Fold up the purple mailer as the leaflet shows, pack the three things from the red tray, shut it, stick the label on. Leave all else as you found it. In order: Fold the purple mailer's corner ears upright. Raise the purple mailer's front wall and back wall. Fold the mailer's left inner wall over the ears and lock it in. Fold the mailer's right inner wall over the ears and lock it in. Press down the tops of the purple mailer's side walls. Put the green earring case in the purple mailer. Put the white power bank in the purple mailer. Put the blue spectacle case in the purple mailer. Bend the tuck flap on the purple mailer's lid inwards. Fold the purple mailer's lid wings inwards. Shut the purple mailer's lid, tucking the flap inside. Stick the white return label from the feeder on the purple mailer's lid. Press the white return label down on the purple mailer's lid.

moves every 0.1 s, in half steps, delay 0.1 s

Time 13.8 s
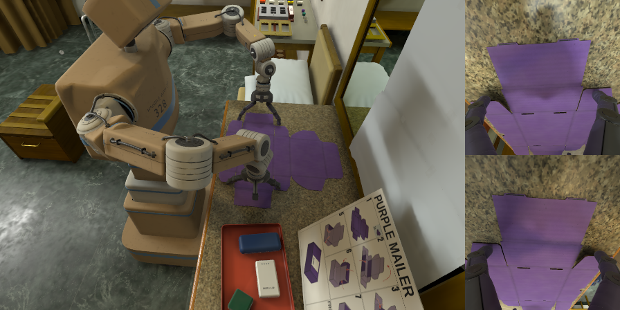C548 R516691384502593536400499509126t500413637i500591636e473600329 L527691468493593464599502486126t500588638i500409635e496609532

R503474518536506495500 L495474483464494504500
R501470520532504496500 L495470483468496504500i500500501
R502466531522504498500t500498499i500504498 L494466471478498502500i500498499
R503468543512502499500i500504498 L494466456488498501500
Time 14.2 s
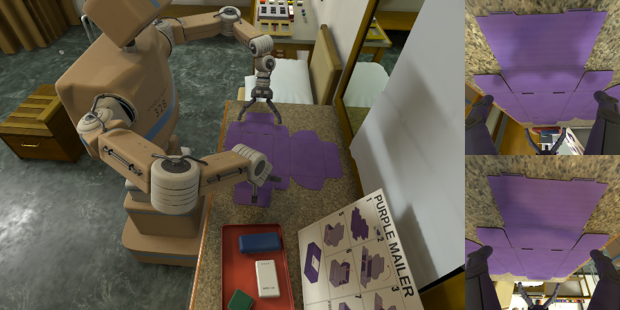C548 R517685389506583555401499512126t500413637i500586639e468604322 L526685463492583445599501488126t500589637i500412638e493612540

R505476557508500498500 L491476444492500500500
R505490559506500498500 L491490442e512502466
R505502559e527508532 L491504442496500501500e514506459
R504514555504500499500e526516534 L492516446494500502500
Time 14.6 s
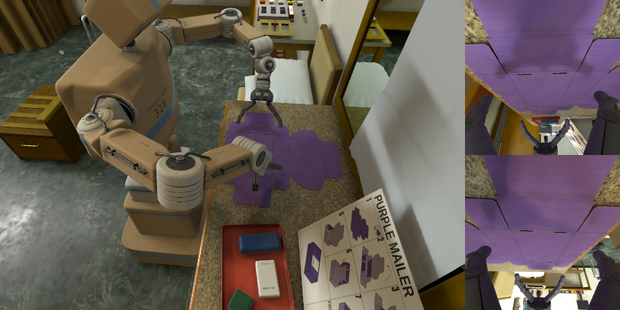C548 R518683401506581559401499512126t500411637i500589637e472605327 L525683451492581442599501488126t500589637i500411637e495613533

R505528548506502498500e526524528 L491528453494500500500
R503540541 L492538461496500499500
R500540529504500499500 L495540472
R498536517502500499500 L495536483
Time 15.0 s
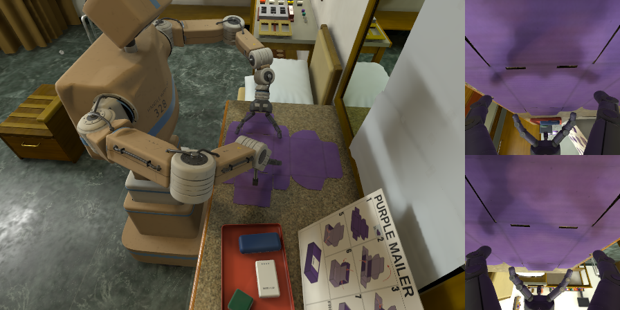C548 R519691410507579561401499512126t500411637i500589637e476611332 L524691442491579439599501487126t500589637i500411637e497618527

R499524511 L495524491
R500510508 L496510493
R498500507
L498498499
